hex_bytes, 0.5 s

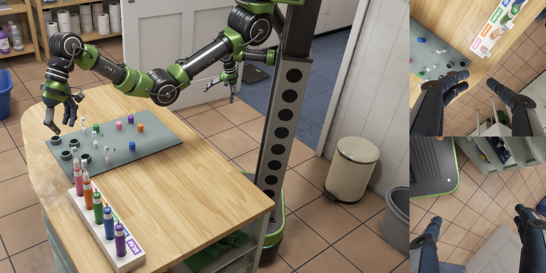R 140 1046 1794, -36 93 4, -92 -36 11, 126, tips 0 -75 146, 12 74 147, -12 74 147. L -374 701 974, 1 100 2, -37 2 -93, 31, tips 0 25 145, 12 -23 147, -12 -24 146. Base. Camera 1806, 4 59 81, 100 -6 0

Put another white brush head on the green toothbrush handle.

80080080080080080000080080080080080080080080080056B37CAAE84D7FD7A4C0E800800800800800800800800800800800800
